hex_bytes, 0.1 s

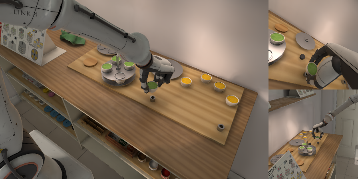R 85 564 598, 1 100 0, 74 -1 67, 46, tips 21 31 176, 34 98 178, 9 99 177, -14 60 79, -31 59 72. Base. Camera 1514, 1 70 71, 100 -1 0

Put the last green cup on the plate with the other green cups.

86E7DE7F18017FF872C5F800800800800800800800800800800800800800800800800800800
